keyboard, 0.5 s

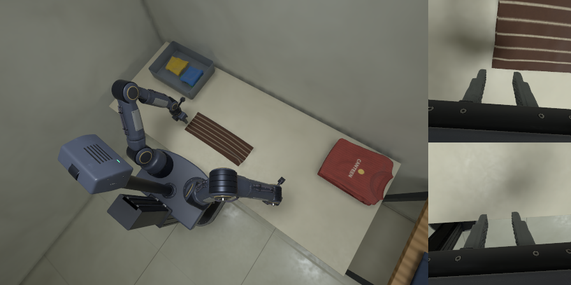R 141 1138 54, 0 100 0, 82 0 -57, 36. L -372 1229 568, 8 100 -5, 82 -9 -56, 40. Base. Camera 1341, -12 94 31, 99 13 0

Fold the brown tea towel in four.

R> d3 f2 w1 L> d3 f1 w1 B 58 -22 -0.4
